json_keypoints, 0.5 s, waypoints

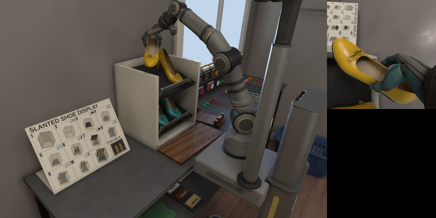R 551 44 540, 32 -32 -89, 78 62 5, 49, tips 14 9 105, 20 72 105, 6 70 105. Base. Camera -243 882 773, 58 -68 -45, -75 -66 2
{"arm": {"points": [513.2, 83.3, 647.0, 524.5, 23.2, 538.2, 578.2, 65.8, 541.9], "thumb": [13.5, 9.5, 104.6], "index": [20.2, 71.7, 105.5], "middle": [5.5, 69.8, 104.9]}, "base": [0.0, 0.0, 0.000]}

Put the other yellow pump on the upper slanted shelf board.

{"arm": {"points": [528.3, 32.2, 617.7, 572.0, -14.0, 512.5, 595.1, 34.6, 514.5], "thumb": [14.1, 34.5, 99.7], "index": [19.0, 57.5, 104.3], "middle": [5.2, 57.8, 102.2]}, "base": [0.1, 0.1, 0.000]}
